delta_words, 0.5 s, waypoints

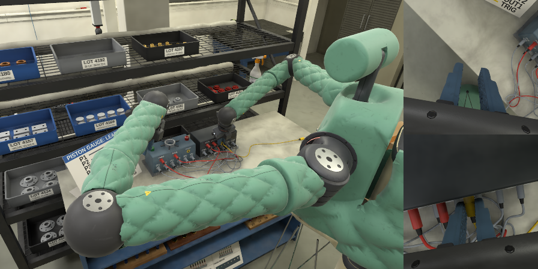R 127 870 1267, -5 94 35, 85 -14 51, 13. L -185 647 881, -23 97 12, 45 0 89, 23. Camera 957, 2 55 84, 100 -3 0

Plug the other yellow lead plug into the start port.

R near 1 tipaway 1 open 13 L right 0
